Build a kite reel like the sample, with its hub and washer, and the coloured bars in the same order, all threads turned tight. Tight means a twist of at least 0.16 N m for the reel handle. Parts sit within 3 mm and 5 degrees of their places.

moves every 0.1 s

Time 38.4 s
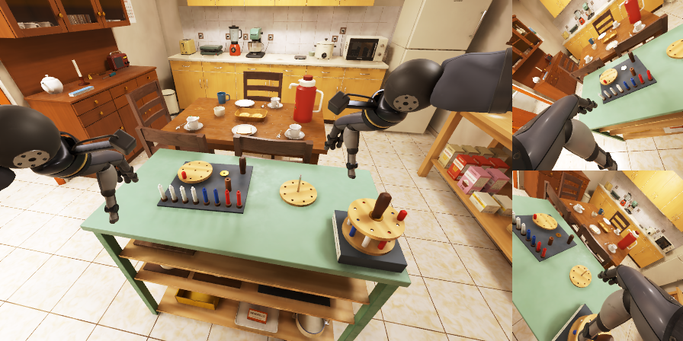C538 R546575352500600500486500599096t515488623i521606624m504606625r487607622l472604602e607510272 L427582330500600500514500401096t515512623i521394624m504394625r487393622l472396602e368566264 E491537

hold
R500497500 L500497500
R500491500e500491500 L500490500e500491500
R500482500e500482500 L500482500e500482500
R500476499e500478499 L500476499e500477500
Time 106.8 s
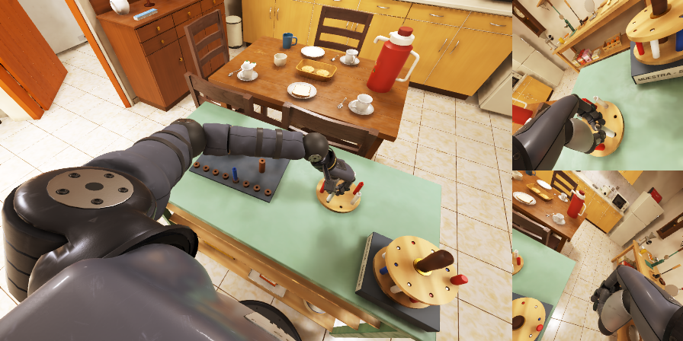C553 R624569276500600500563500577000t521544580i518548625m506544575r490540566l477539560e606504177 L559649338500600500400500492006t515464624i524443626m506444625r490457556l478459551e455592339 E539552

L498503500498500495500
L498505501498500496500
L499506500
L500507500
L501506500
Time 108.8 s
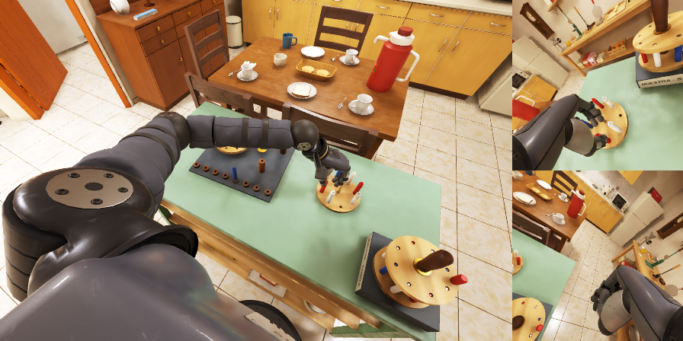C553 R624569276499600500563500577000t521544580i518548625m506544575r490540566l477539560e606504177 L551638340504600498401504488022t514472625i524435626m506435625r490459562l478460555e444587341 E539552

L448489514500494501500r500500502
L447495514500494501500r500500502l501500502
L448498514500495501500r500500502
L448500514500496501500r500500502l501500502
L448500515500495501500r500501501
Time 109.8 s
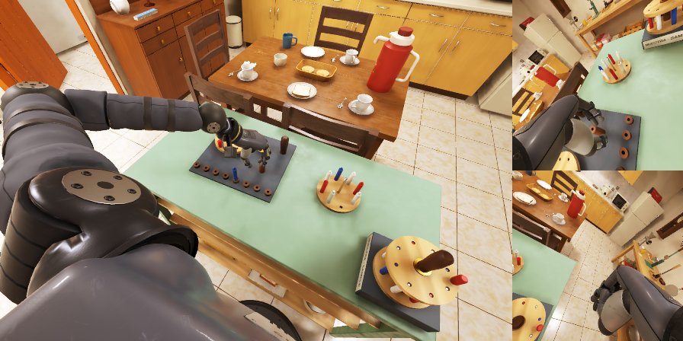C553 R624569276500600500563500577000t521544580i518548625m506544575r490540566l477539560e606504177 L493636356501600500405501468022t515472624i524435626m506435626r490460566l478461559e399561326 E539552

L455508513500495501500
L463512510500497501500
L479514506
L493515502
L500510501
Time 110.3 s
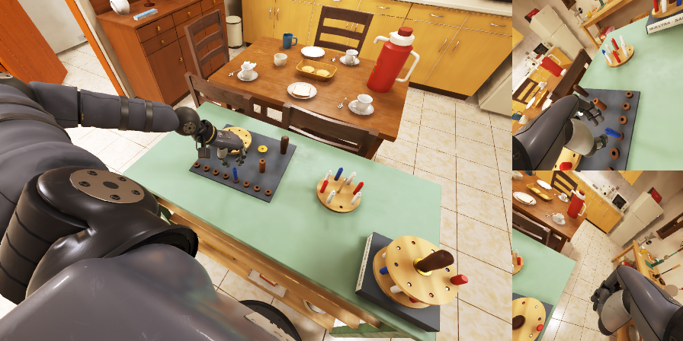C553 R624569276500600500563500577000t521544580i518548625m506544575r490540566l477539560e606504177 L478642361500600500407500464022t515472624i524435626m506435626r490460566l478461559e394554321 E539552

hold
hold
hold
hold
hold
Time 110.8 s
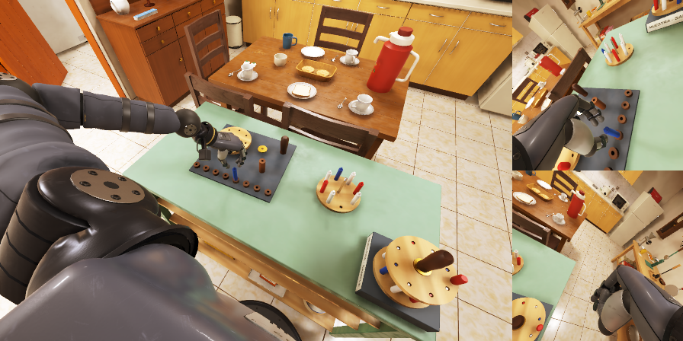C553 R624569276500600500563500577000t521544580i518548625m506544575r490540566l477539560e606504177 L478643361500600500407500464022t515472624i524435626m506435626r490460566l478461559e394555321 E539552

L501501499
L500504499
L500510499
L500516500t500496500i500505500m500505500
L500517500t500495500m500506500
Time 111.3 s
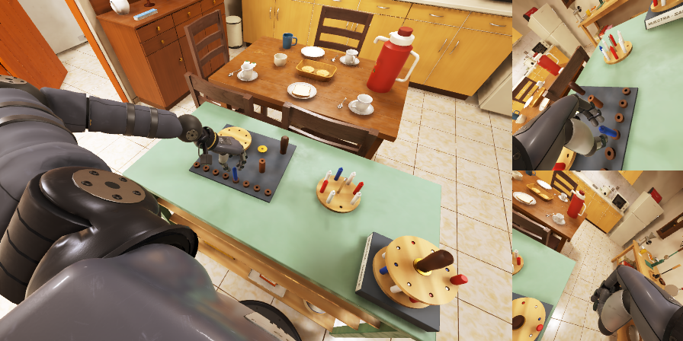C553 R624569276500600500563500577000t521544580i518548625m506544575r490540566l477539560e606504177 L478648361500600500407500464018t515470624i524437626m506437626r490460566l478461559e395557322 E539552

L500514500t500495500i500506500
L500508500t500495500i500505500m500504500
L499502500t500496500
Lt500495498i499503498m500504498r500500499
Lt501489496i499505498m499506497r500500497l500500498
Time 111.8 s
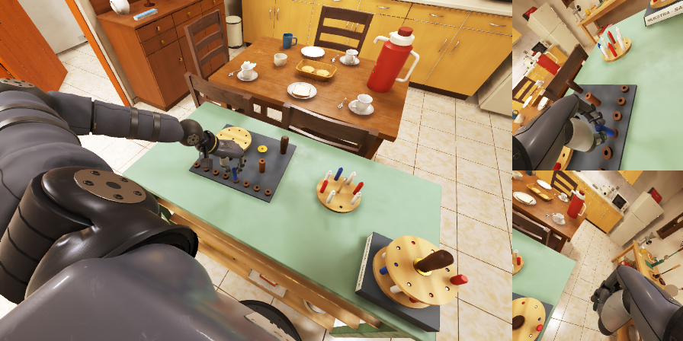C553 R624569276500600500563500577000t521544580i518548625m506544575r490540566l477539560e606504177 L478651361500600500407500464009t515466624i524442625m507442625r490460566l478461559e396559323 E539552

Lt501487495i499506497m499507496l501500497
Lt501486495i499507498r500500497
Lt501486495i498508497r500500497l501499498
Lm500506498l501499498
L500498500i498509497r500500497l500500498
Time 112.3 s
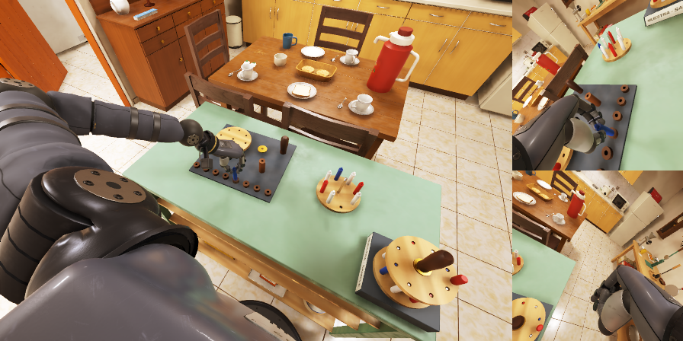C553 R624569276500600500563500577000t521544580i518548625m506544575r490540566l477539560e606504177 L478651361500600500407500464006t515464623i523442625m506444624r490460561l479460555e396559323 E539552

L500491500l500500498
L501481500r500499497l500500498
L505468498500499500500l500499498
L511458496
L523458493r500499498l500499498
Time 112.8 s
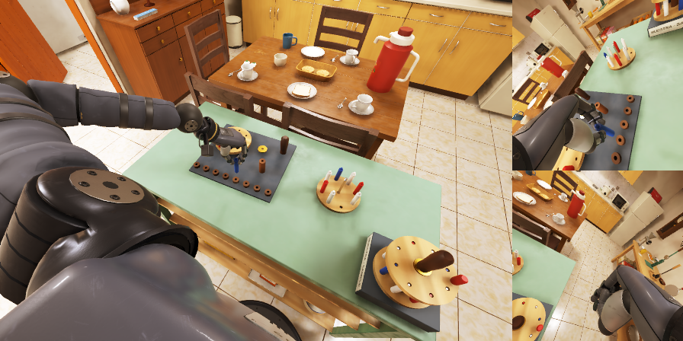C553 R624569276500600500563500577000t521544580i518548625m506544575r490540566l477539560e606504177 L481635360500600500407500463006t515464623i524442625m506444625r490459558l478459553e393554321 E539552

L535464489499499500500
L545475487
L550484486500499500500r500499499
L552492485e532529525
L553497484500499500500e539529526
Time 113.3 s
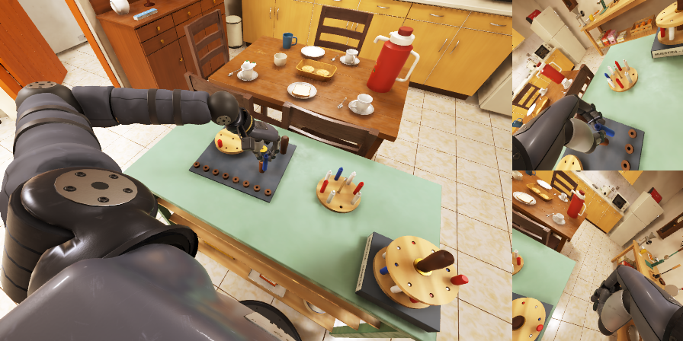C553 R624569276500600500563500577000t521544580i518548625m506544575r490540566l477539560e606503177 L507625352500600500408500461006t515464623i524442625m506444625r490458556l478459551e403564329 E539552

L554498484
L553500484
L553500484500499500500
L553500484
L553501484
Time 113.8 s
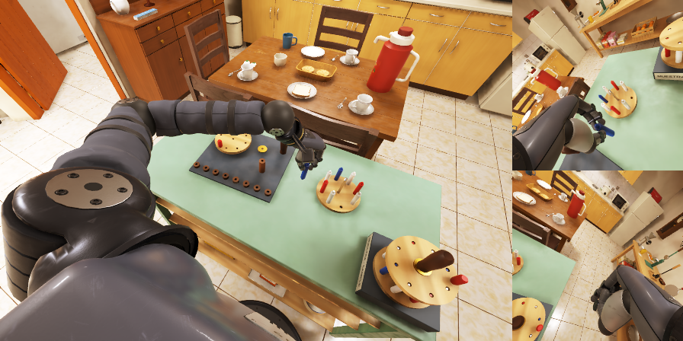C553 R624569276500600500563500577000t521544580i518548625m506544575r490540566l477539560e606504177 L536625343500600499408499460006t515464623i524442625m506444625r490458556l478459551e430580340 E539552

L553502483e555516508
L552506484501499500500e555514504
L550511485e552515498
L546521485500499499500e546517493
L540531487500499499500
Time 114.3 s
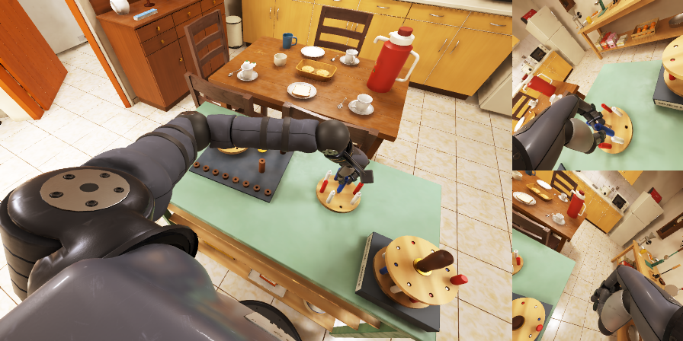C553 R624569276500600500563500577000t521544580i518548625m506544575r490540566l477539560e606503177 L563632334500600500409499459006t515464623i524442625m506444625r490458556l478459551e459588341 E539552

L527539492
L515542495500499500500
L505534498
L500523500
L498511501
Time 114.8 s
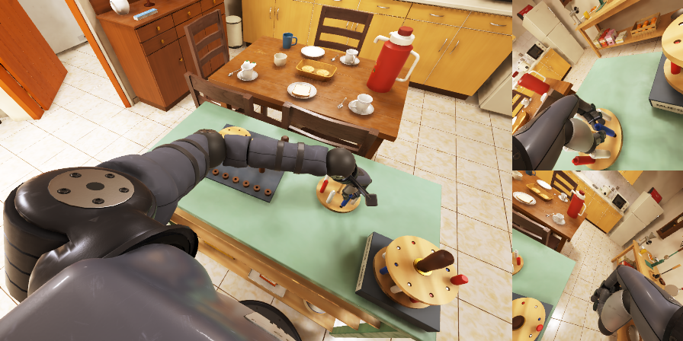C553 R624569276500600500563500577000t521544580i518548625m506544575r490540566l477539560e606504177 L569649332499600500409499458006t515464623i524442625m506444625r490458556l478459551e467597335 E539552

L499503500
hold
hold
hold
L498501500501500497500
L497503499502500495500
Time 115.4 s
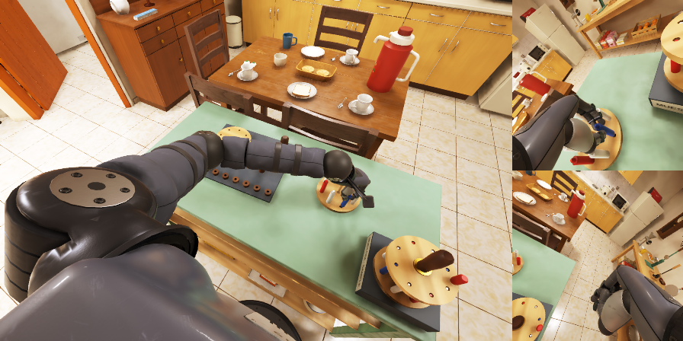C553 R624569276500600500563500577000t521544580i518548625m506544575r490540566l477539560e606504177 L568650332502600501409502458006t515464623i524442625m506444625r490458556l478459551e466598334 E539552

L497505499
L499506500
L500507500
L501506500
hold
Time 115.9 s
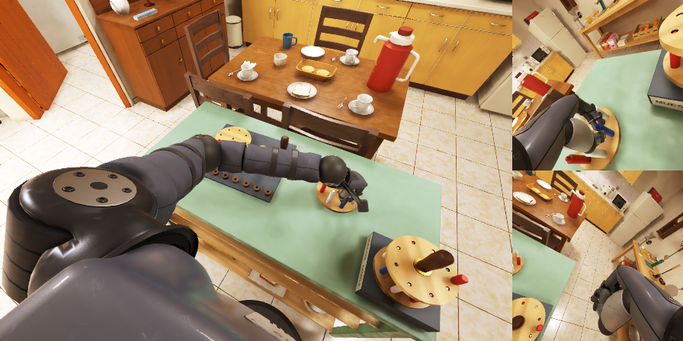C553 R624569276500600500563500577000t521544580i518548625m506544575r490540566l477539560e606504177 L568653332504600501410504458006t515464623i524442625m506444625r490458556l478459551e464600333 E539552

hold
hold
Lt500493498i499505498m500503499
L500499500t500499500i500501500m500501500
L500498500t500502500i500498500m500498500
L500496500t500503500i500497500m500497500
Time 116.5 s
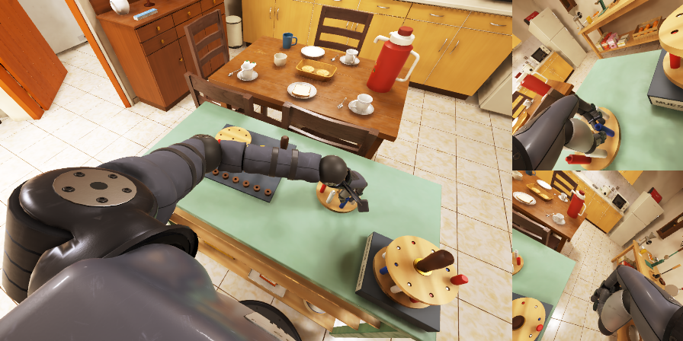C553 R624569276500600500563500577000t521544580i518548625m506544575r490540566l477539560e606504177 L568652332504600501410504458010t515466624i524441626m506443625r490458556l478459551e464600333 E539552

L500491500t500503500i500496500m500496500
L498484500t500505500i500494500m500493500r500501502l500501501e499491506
L492477504r500503503l500501504
L484475509500499501500m500495500r500502506l500501503
L472479517500498501500t500507500i500493500m500492500r500501504l501502506
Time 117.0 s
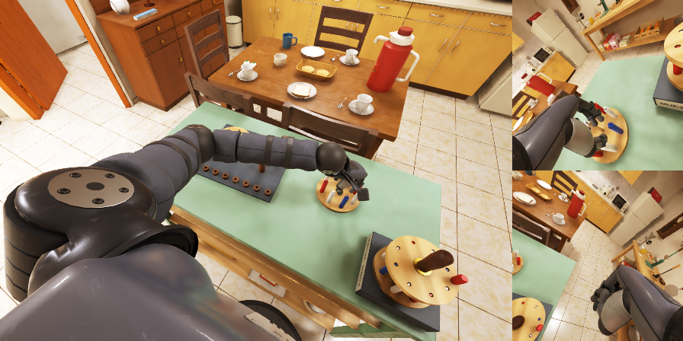C553 R624569276500600500563500577000t521544580i518548625m506544575r490540566l477539560e606504177 L563642335503600502410504457022t515471624i524434625m506435625r490460560l478460554e461595337 E539552

L462487523r500500503l500500503
L457493526499498500500t500506501r500500502l500500503
L456497526499498501500r500500502l500500502
L456499526499498501500r500500502e458481502
L456499526500498501500r500500502
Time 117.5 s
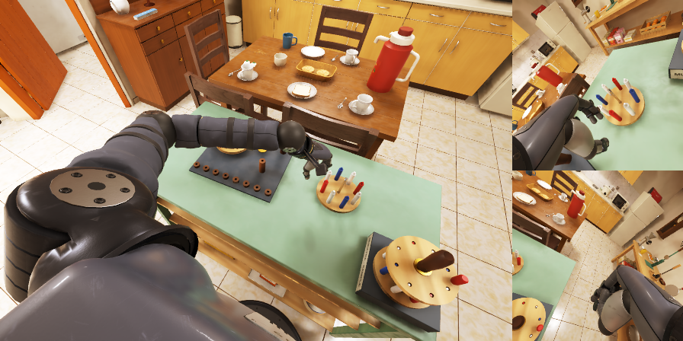C553 R624569276500600500563500577000t521544580i518548625m506544575r490540566l477539560e606504177 L540639350502600501412503453035t515478625i524429625m506429625r490460564l478461559e439587339 E539552

L456500527500498501500r500500502l501500501
L457500526
L456501526499499501500
L456502526499498501500
L457503527500498501500
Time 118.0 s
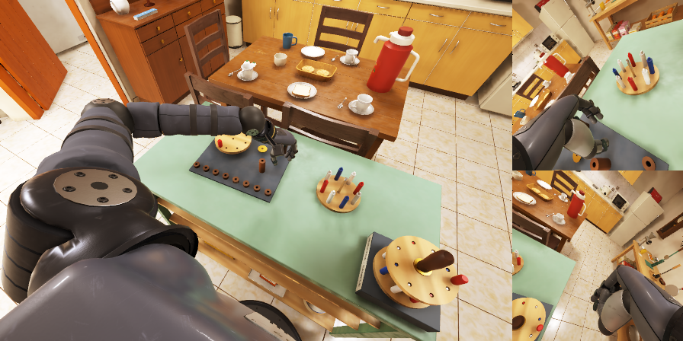C553 R624569276500600500563500577000t521544580i518548625m506544575r490540566l477539560e606504177 L516639364501600500413501451035t515478625i524428625m506429625r490460566l479461560e419577336 E539552

L459506525500498501500
L465511521499498501500
L474516516
L487517508
L496515502
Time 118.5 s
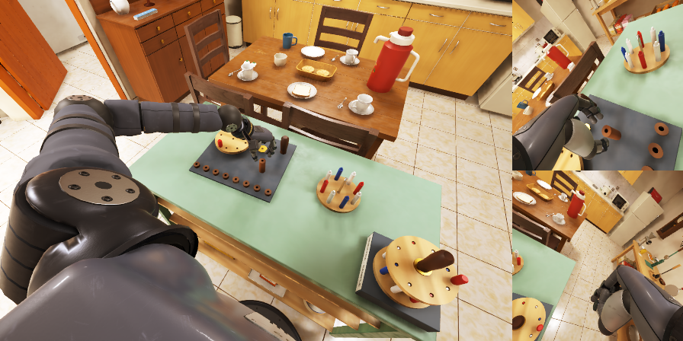C553 R624569276500600500563500577000t521544580i518548625m506544575r490540566l477539560e606504177 L503646373500600499414500449035t515478625i524428625m506429625r490460566l479461560e411573333 E539552

L500509500
hold
hold
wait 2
L500501500
L500503499
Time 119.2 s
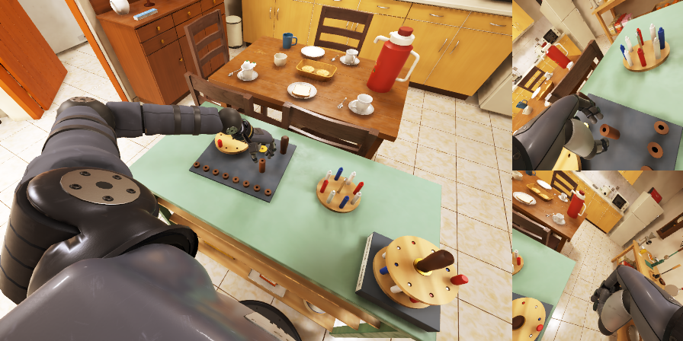C553 R624569276500600500563500577000t521544580i518548625m506544575r490540566l477539560e606504177 L502648373500600500414500449035t515478625i524428625m506429625r490460566l479461560e411574333 E539552

L500508499
L500511500t500494500i500505500m500504500
L500512500i500511500m500511500
L500510500t500494500
L499505500t500494500i500506500m500505500
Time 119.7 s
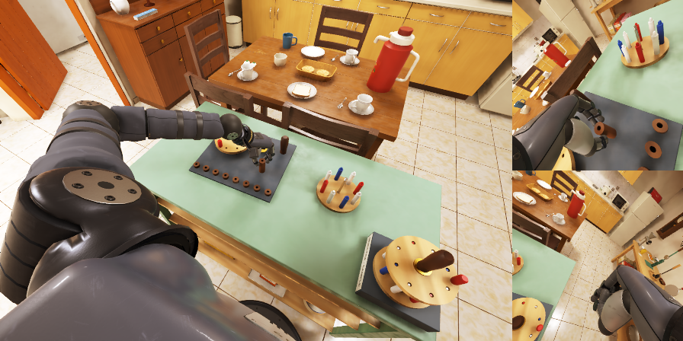C553 R624569276500600500563500577000t521544580i518548625m506544575r490540566l477539560e606504177 L502653373500600499414500449021t515473625i524437626m506437625r490460566l479461560e412576333 E539552

L499501500t500495500i500503500m500502500
Lt500496498i499502499m500502499
Lt501491497i499506498m500506498r500499498l500500498
Lt502486495i498509497m500508496r500500497
Lt502485496l501500497
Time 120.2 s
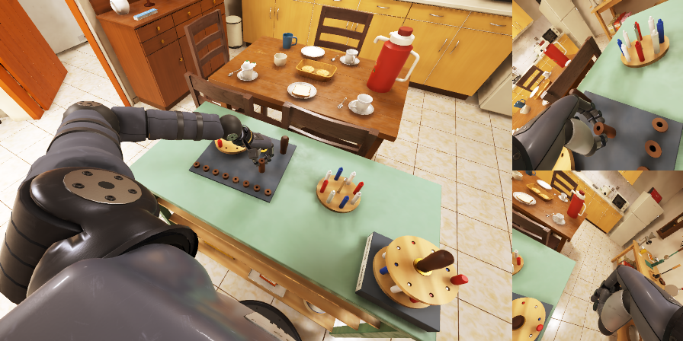C553 R624569276500600500563500577000t521544580i518548625m506544575r490540566l477539560e606504177 L502654373500600500414500449016t515470624i524439625m506439625r490460564l479461558e412576333 E539552

Lt502484495m500507497r500500497
Lr500500497l501500498
L500498500l500500498
L500492500t501485495m500507497r499500497l500500498
L502485499
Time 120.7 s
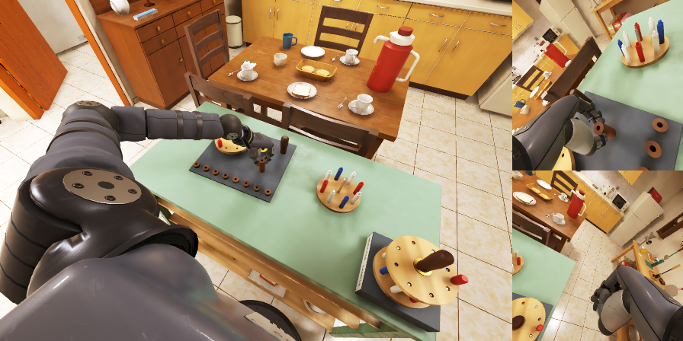C553 R624569276500600500563500577000t521544580i518548625m506544575r490540566l477539560e606504177 L502652373500600499414500449016t515470624i524440625m506439625r491460560l479461555e412576333 E539552

L513479495r500499497l500500498
L526476490500503500500e511498508
L538478486500507500500r500499498l500499498
L544482484500510500500
L547484483500511500500
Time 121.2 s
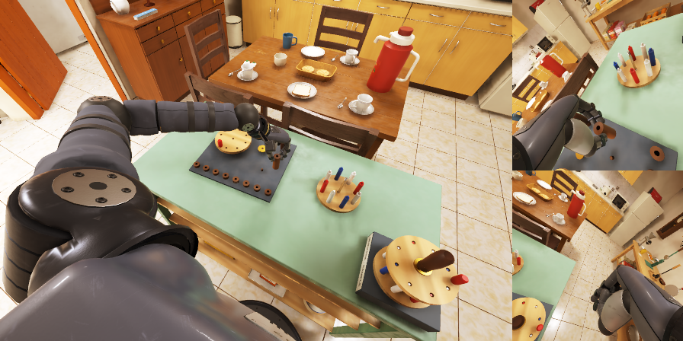C553 R624568276500600500563500577000t521544580i518548625m506544575r490540566l477539560e606504177 L517641367500600500410500457016t515470624i524440625m506439625r490459557l479460552e420576337 E539552

L547484483500510500500t501485496r500499499l500499499
L547485483500509500500
L547485483500509500500
L547485482500508500500r499498499l500499499e540503509
L547486482500508499500e541501507
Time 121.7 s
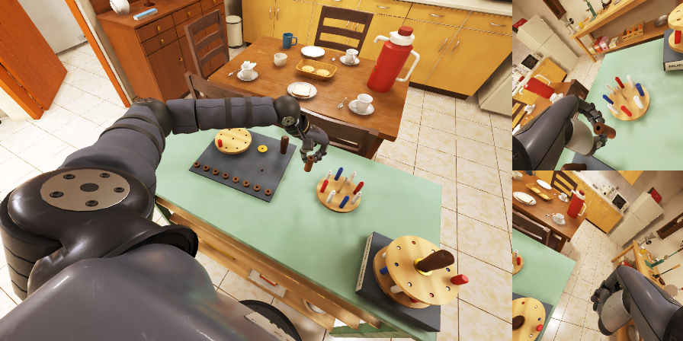C553 R624568276500600500563500577000t521544580i518548625m506544575r490540566l477539560e606503177 L543633357499600500404499473016t515470624i524440625m506439625r490458556l478459551e441581342 E539552

L547487483500510499500
L546488483500511500500
L543490484501509500500
L538494485501506500500
L524502490500503499500
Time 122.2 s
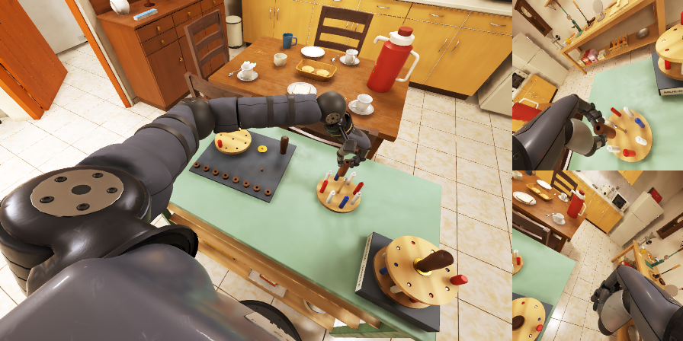C553 R624569276500600500563500577000t521544580i518548625m506544575r490540566l477539560e606504177 L567628348499600500401499490016t515470624i524440625m506439625r490457555l478458551e463582343 E539552

L510508496500502499500
L502507499
hold
hold
hold
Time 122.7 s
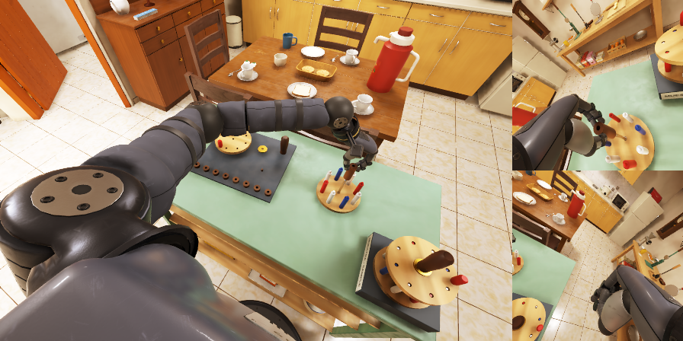C553 R624569276500600500563500577000t521544580i518548625m506544575r490540566l477539560e606504177 L570630347500600500400500492016t515470624i524440625m506439625r490457555l478458551e466583342 E539552

L500500500
hold
hold
hold
hold
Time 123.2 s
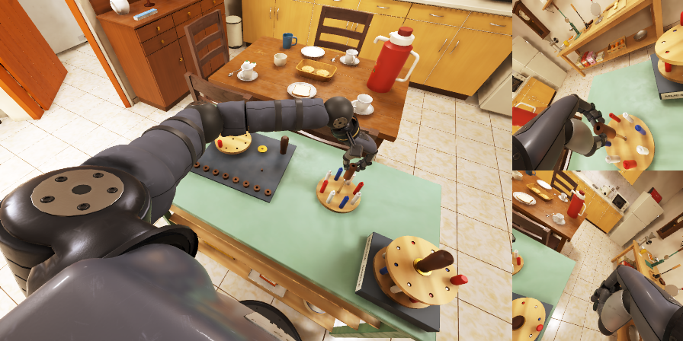C553 R624569276500600500563500577000t521544580i518548625m506544575r490540566l477539560e606504177 L570630347500600500400500491016t515470624i524440625m506439625r490457555l478458551e466583342 E539552

L500501500499500501500
L500503500
L500504500
L500505500
L500504500
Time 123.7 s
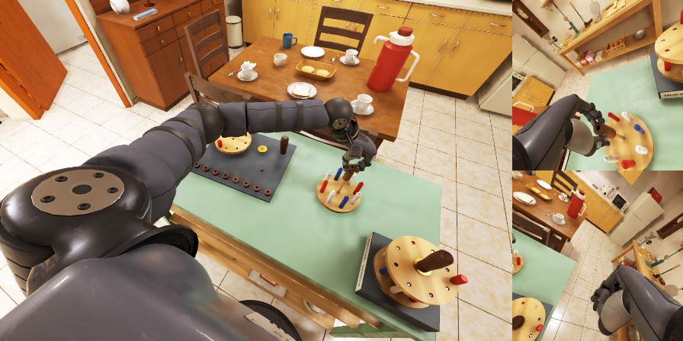C553 R624569276500600500563500577000t521544580i518548625m506544575r490540566l477539560e606504177 L570632347499600499400499492016t515470624i524440625m506439625r490457555l478458551e466583342 E539552

L500504500
hold
hold
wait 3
L499501499
L499504499
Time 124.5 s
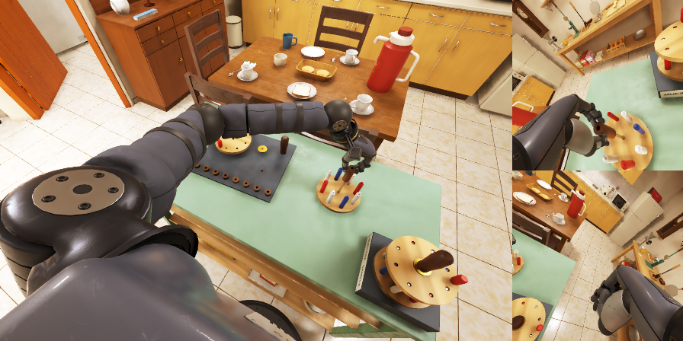C553 R624569276500600500563500577000t521544580i518548625m506544575r490540566l477539560e606504177 L570633347499600499400499491016t515470624i524440625m506439625r490457555l478458551e466584342 E539552

L500510499
L500515500
L500521500
L500524499e502507497
L500526499
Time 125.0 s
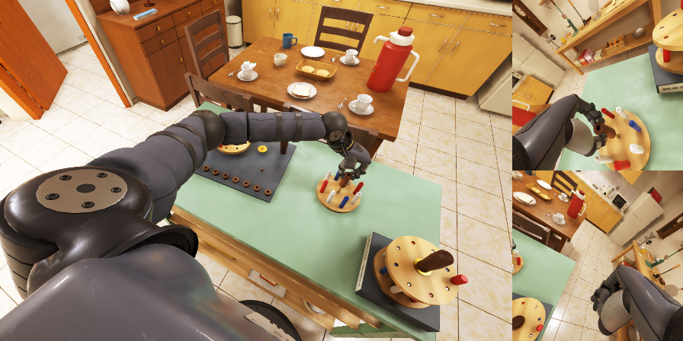C553 R624569276500600500563500577000t521544580i518548625m506544575r490540566l477539560e606504177 L570642347499600499400499491016t515470624i524440625m506439625r490457555l478458551e467587340 E539552

L500525500
L500523500
L500518500
L500510500
hold
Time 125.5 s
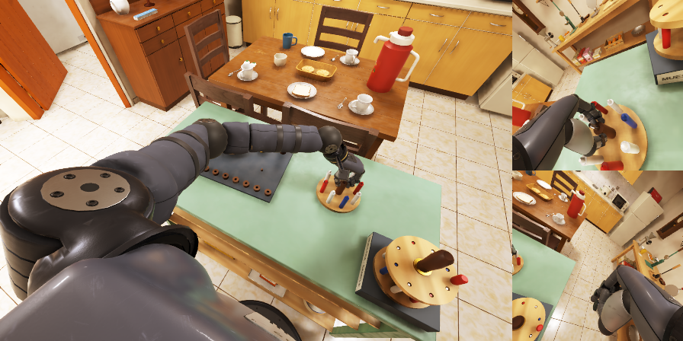C553 R624569276500600500563500577000t521544580i518548625m506544575r490540566l477539560e606504177 L570653347499600499400499492016t515470624i524440625m506439625r490457555l478458551e468592338 E539552

hold
Lt503485496m499508497
hold
hold
L499499500t501493498i499504499m500504499
